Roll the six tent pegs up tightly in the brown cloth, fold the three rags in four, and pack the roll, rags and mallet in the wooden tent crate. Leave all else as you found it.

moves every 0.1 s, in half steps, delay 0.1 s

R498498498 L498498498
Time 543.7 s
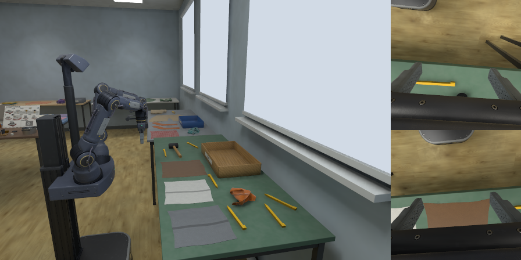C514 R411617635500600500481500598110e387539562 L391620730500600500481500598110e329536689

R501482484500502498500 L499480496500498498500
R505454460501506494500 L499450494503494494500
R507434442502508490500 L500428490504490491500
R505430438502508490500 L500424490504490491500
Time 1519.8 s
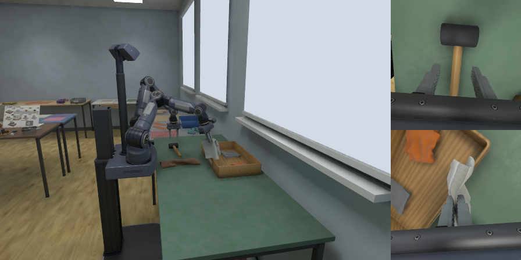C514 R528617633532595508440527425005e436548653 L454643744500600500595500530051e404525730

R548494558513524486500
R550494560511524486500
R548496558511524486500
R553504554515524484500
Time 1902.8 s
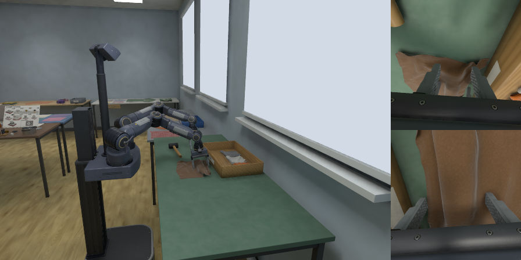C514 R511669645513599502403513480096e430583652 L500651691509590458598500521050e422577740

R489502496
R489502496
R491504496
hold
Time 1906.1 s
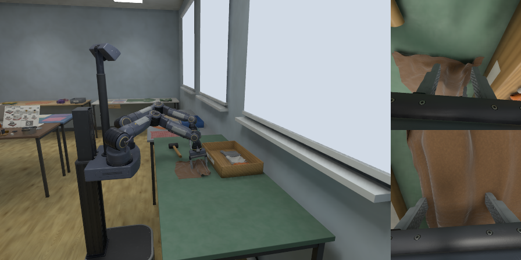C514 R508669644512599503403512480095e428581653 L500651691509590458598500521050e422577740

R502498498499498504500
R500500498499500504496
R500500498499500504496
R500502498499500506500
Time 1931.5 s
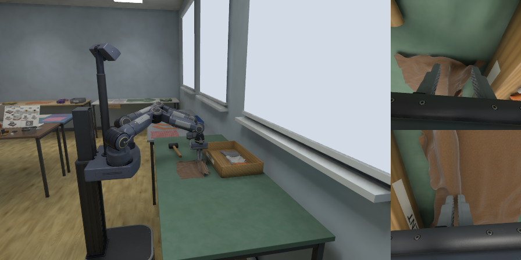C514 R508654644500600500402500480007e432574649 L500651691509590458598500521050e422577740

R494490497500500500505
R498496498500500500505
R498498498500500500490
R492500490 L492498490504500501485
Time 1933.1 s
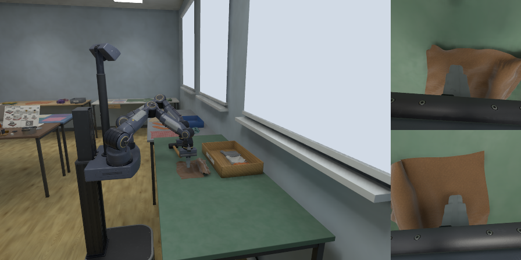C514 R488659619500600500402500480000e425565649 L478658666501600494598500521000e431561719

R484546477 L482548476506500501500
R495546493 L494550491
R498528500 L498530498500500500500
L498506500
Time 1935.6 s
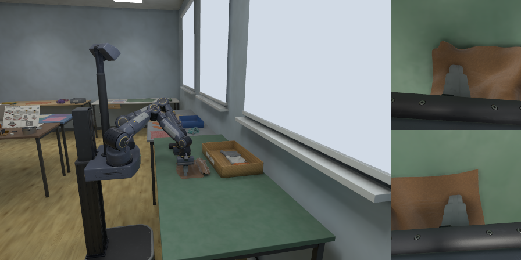C514 R484671613500600500402500480000e429570649 L475670661500600500598500520000e438565712

R482502497 L483500495
R481502494 L483500495
R479500494 L478500496
R476500496 L478502496
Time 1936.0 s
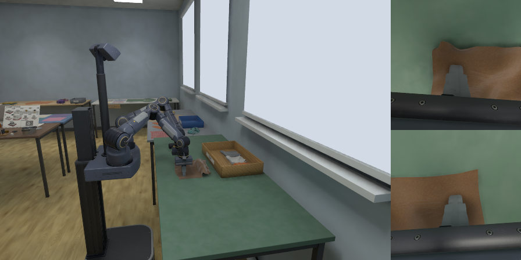C514 R481671613500600500402500480000e427569649 L471670660500600500598500520000e437564712

R476502496 L476500496
R477502494 L477500494
R477502494 L479502494
R477500494 L479500494
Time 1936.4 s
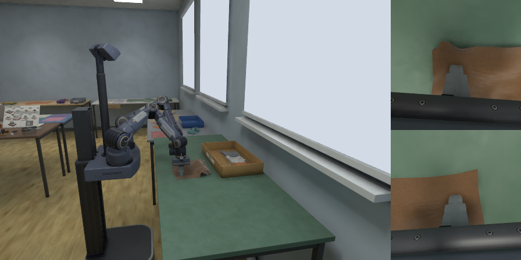C514 R477671612500600500402500480000e425567650 L467670659500600500598500520000e436562712

R476502496 L476500496
R476502496 L477500494
R475502493 L477500494
R477500494 L479500494
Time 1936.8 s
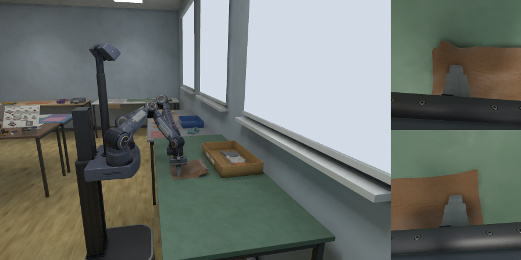C514 R473671611500600500402500480000e423566651 L462670658500600500598500520000e436561711

R477500494 L478500496
R477502494 L476500496
R477502494 L477500494
R477500494 L479502494
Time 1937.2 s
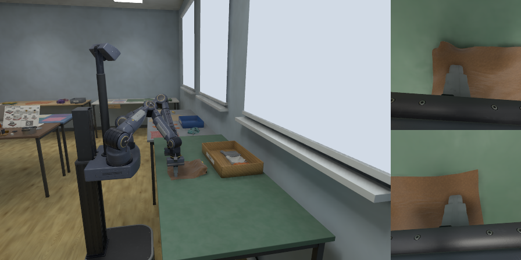C514 R468671610500600500402500480000e421564651 L458670658500600500598500520000e435559711

R476502496 L479500494
R478502496 L477500494
R476502496502500500500 L477502494
R477500494 L479500494
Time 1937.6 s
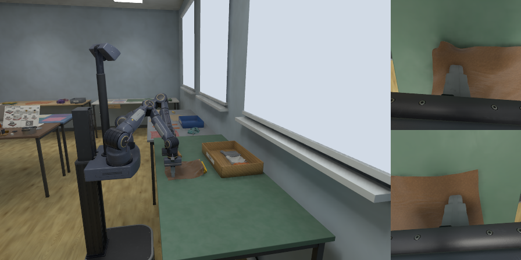C514 R464671609500600500402500480000e420563651 L454670657500600500598500520000e435557709

R477500494 L476500496
R479502494 L476500496
R479502494 L478500496
R477500494 L479500494
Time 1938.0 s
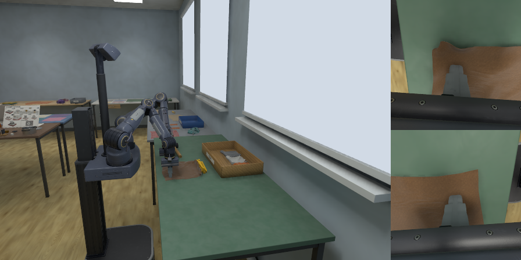C514 R459671608500600501402500480000e418561651 L449670656500600500598500520000e434556708

R476500496 L479500494
R476502496 L477500494
R478502496 L477502494
R477500494 L477500494
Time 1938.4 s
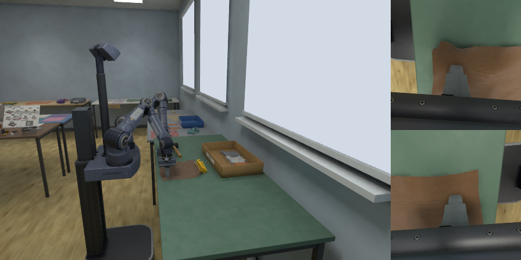C514 R455671607500600500402500480000e417560651 L445670655500600500598500520000e434555707

R477500494 L479500494
R479502494 L479500494
R479502494 L479500494
R477500494 L478500496
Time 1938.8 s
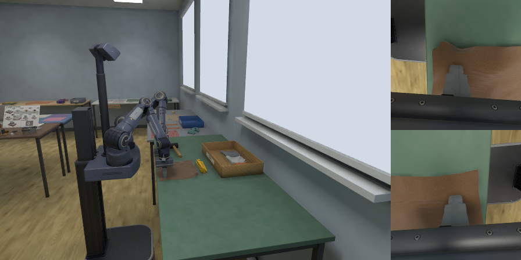C514 R450671606500600501402500480000e415558651 L440670654500600500598500520000e434553705

R476500496 L476500496
R476502496 L477500494
R478502496 L479500494
R483502495 L485500495
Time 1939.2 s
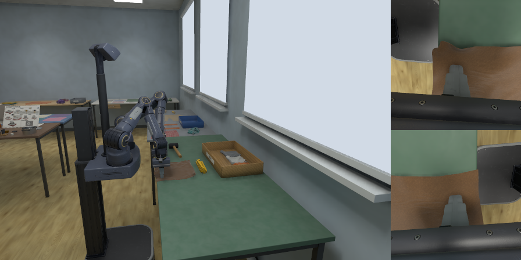C514 R446671605500600500402500480000e414557651 L436670653500600500598500520000e434552704

L490500498
hold
hold
hold
R502472500e480482496 L504472503
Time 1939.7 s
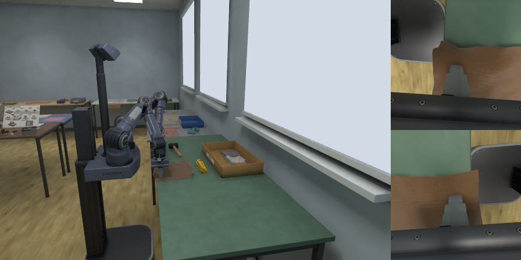C514 R444671605500600501402500480000e413557651 L434670653500600500598500520000e434552703

R509444504498500502512e461466493 L510444510500498500511
R526438511e465468492 L524440523496498499500
R547450519500500500522e485484495 L539452534492500499521
R559456523 L550460540490500498500
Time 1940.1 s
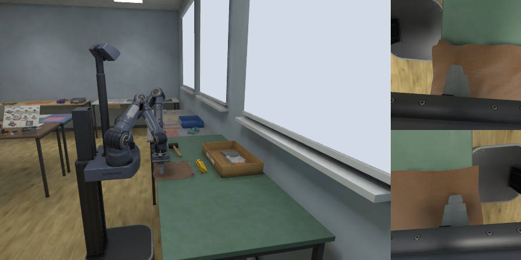C514 R447662606500600500402499480000e407552649 L437662655500600499598500521000e427546709

R557458523500500500532 L550462540490500498530
R555458522 L548460539490500498500
R555458522500500500514 L546460539490500498515
R558460525 L549458542490500498500
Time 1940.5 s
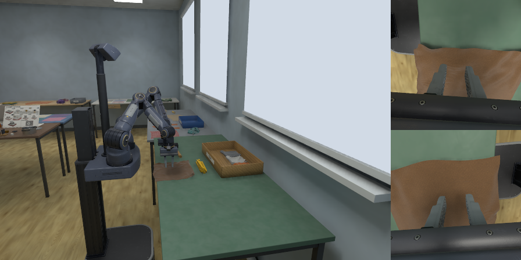C514 R459653611499600500402499479032e407550649 L448653664501600491598500521030e418544721

R560464525500500498509 L550462540491500496510
R562474526 L556474539491500496500
R564482526500500500510e534522502 L561488536490500498510e500532533
R568486527 L565496534490500498500e508540532
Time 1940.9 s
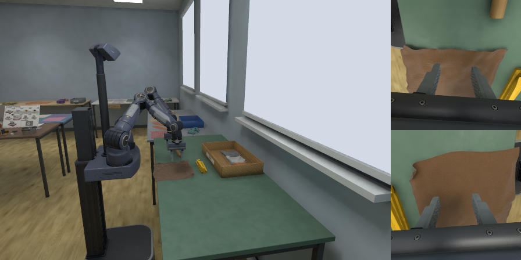C514 R472645617500600500402500480052e410551648 L459646673503599484598500521050e411545729

R567488524500500498509 L563496536491500496510
R567486524 L565494536491500496500
R566486526502500500509 L565494536490500498510
R566486526 L563494534490500498500
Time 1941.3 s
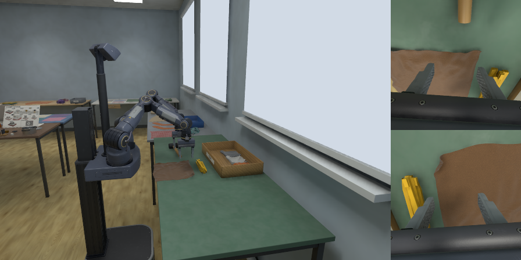C514 R487642623500600499402500480071e418555647 L473645681505597477598500521070e413553735

R566486526500500498510 L563494534491500496510
R566486526500500498500 L563494534491500496500
R563486524 L559494533491500496500
R538492513 L539496519
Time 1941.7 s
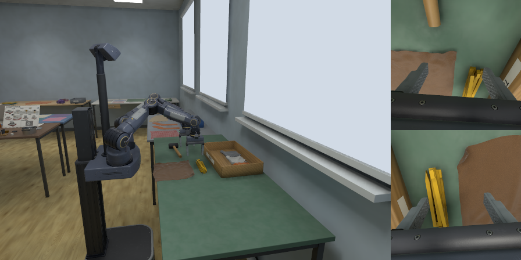C514 R502640629500600499402499480090e428560644 L487644689506595469598500520090e416561738

R511496504 L511498504498500500500
hold
L496498497
R498502500500500500483
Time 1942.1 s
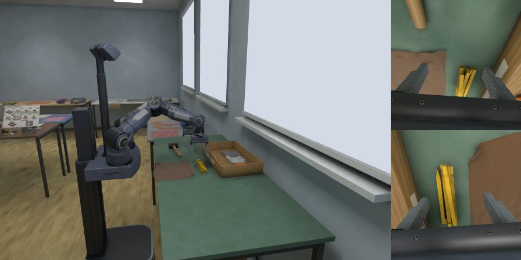C514 R507639631500600499402499480090e432562643 L492644691506594466598501520090e418564738

R502518511500498500500
R504534521500498500465
R506542525502498498500
R506542525502496498466
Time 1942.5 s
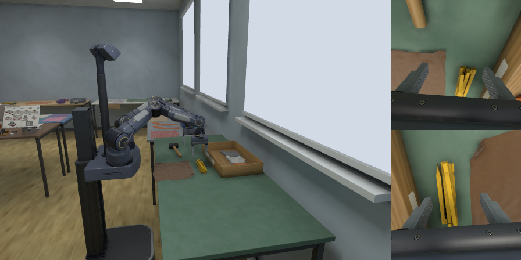C514 R508642634499600499402499479072e432564644 L492644692507594466598500520090e418564738

R503542527
R503540527500498500482
R504542525500498498500
R502546521500498498500
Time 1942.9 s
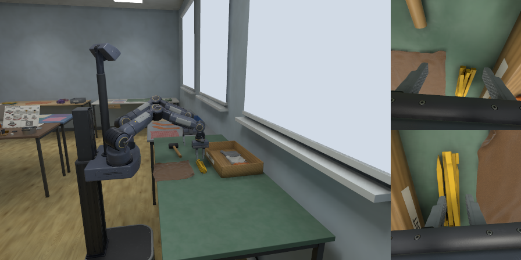C514 R509652640500600500403500477025e434570645 L492644692507594466598500520090e418564738

R502546511
R500548502
R498530498
hold
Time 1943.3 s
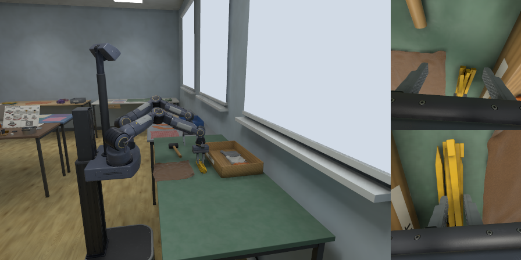C514 R510662643500600500403500476025e436576646 L492644692507594466598500520090e418564738

R498498498
hold
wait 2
R498498498500498500496
hold
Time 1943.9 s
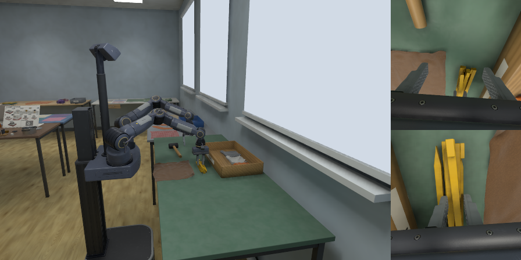C514 R510663643501600500403501476025e436577646 L492644692507594466598500520090e418564738

hold
hold
R498498498502500500496
hold
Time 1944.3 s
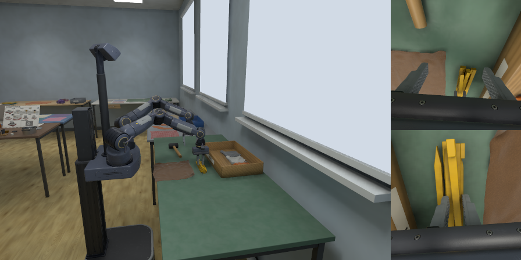C514 R510663643500600500403500475017e436577646 L492644692507594466598500520090e418564738

hold
hold
R498498498500500500496
hold
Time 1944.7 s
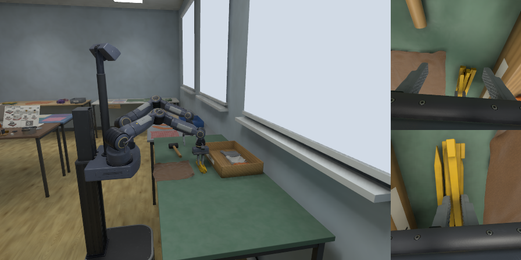C514 R510663643500600501403500475013e436577646 L492644692507594466598500520090e418564738

R498498498500500500497
hold
R498498498500500500497
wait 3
R498492498500502500500
R500484498
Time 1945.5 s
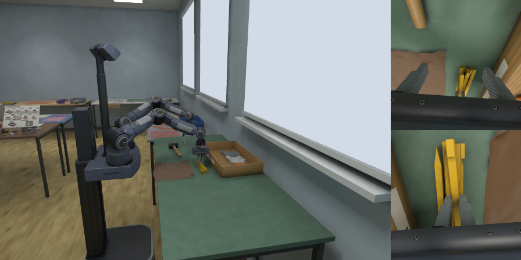C514 R510663643500600500403500475011e436577646 L492644692507594466598500520090e418564738

R504482501498502500500
R508488501498504500500
R514494501500506500500
R516498499500506500500
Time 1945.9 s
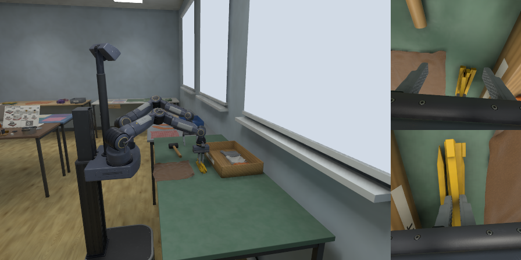C514 R511660643500600499403500477011e436576646 L492644692507594466598500520090e418564738

R516500499500506500500
R516502503500506498500
R516504503502506498500
R514506501
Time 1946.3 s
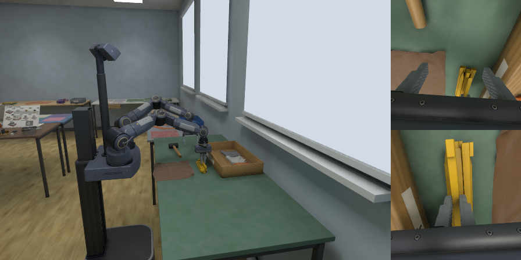C514 R515661644500600499402500481011e439578644 L492644691507594466598500520090e418564738

R508512499500502500500
R502514498
R498510498
hold
